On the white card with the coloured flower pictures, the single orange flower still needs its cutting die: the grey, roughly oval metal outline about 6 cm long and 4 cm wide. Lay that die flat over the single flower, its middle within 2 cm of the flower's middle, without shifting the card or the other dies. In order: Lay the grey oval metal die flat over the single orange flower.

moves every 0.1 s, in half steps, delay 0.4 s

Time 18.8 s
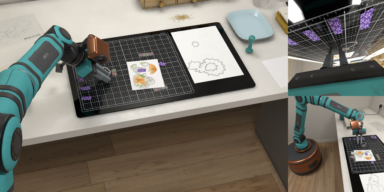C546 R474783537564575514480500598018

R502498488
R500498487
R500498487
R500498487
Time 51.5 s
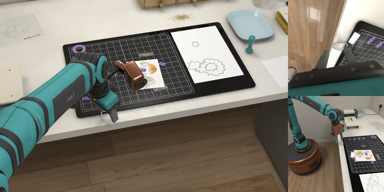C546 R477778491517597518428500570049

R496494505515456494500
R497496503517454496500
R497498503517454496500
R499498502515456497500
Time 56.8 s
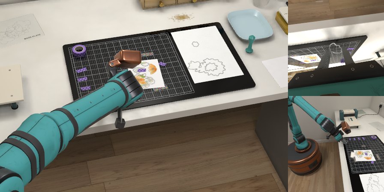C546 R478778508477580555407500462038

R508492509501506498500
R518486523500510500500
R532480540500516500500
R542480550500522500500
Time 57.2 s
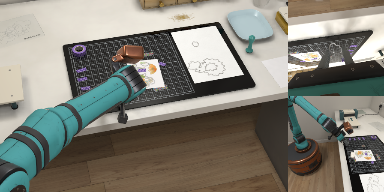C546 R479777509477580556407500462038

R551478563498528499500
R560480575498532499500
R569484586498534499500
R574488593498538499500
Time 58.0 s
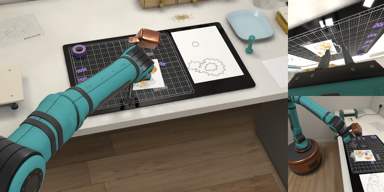C546 R495773529493581558401499489038

R551516563501528498500
R540520549501522498500
R527524533500514497500
R516522518
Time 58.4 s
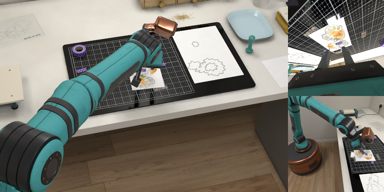C546 R506773543505582557400500509038

R508514506
hold
hold
hold
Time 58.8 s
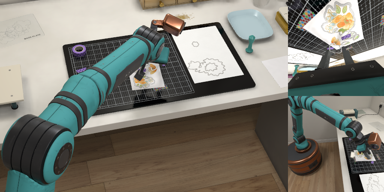C546 R513777552512582556402500521038

R496502499503502500500
R496508499506502499500
R496512499
R498510499506500499500
R498508499
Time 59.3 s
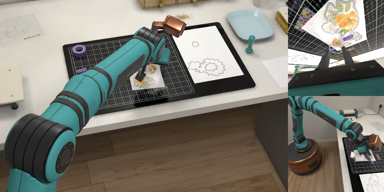C546 R513779552513582556402501521038

hold
R497500497
hold
hold
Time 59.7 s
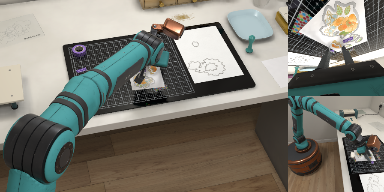C546 R513781552513580558403500522038

hold
R500496497500500500507
hold
hold
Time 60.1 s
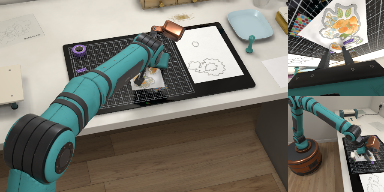C546 R513782552513580559402500522038

R498490499
R498482499
R498464496
R498448490
R496428483
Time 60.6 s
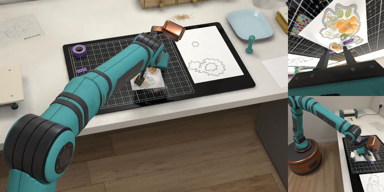C546 R513782552513580559402500522045

R494414476500500500525
R491404467
R492406460
R490418458
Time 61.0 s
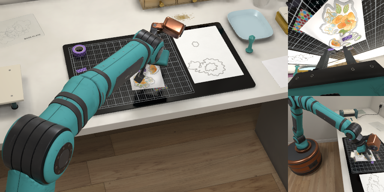C546 R513778552513580559402500522045

R491434464
R494458476
hold
hold
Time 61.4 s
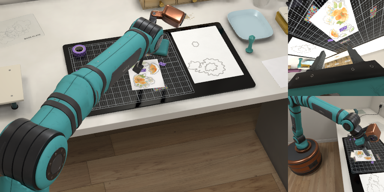C546 R512763547513580559402500522070

hold
hold
hold
hold
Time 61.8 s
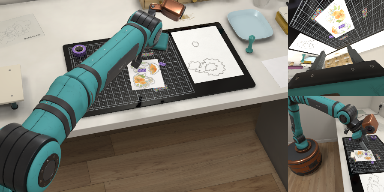C546 R511755543513580559403500522070

hold
hold
hold
hold
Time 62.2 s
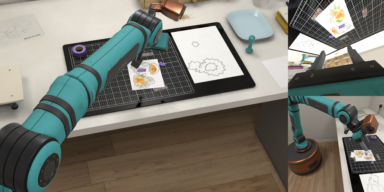C546 R511755543513580559402500522070

hold
hold
hold
hold
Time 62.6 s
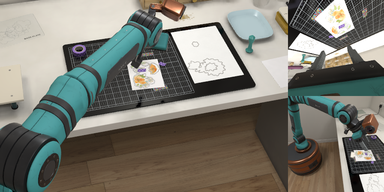C546 R511755543513580559402500522070

done
